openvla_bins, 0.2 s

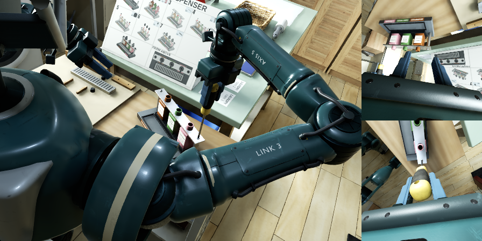R 77 -59 755, -17 70 69, 79 -33 52, 33. L -219 -153 857, 58 51 63, -13 -71 70, 45. Base. Camera 1536, 16 -71 -69

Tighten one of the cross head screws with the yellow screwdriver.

127 127 129 113 191 188 1 128 128 128 128 128 128 105 128 128 128
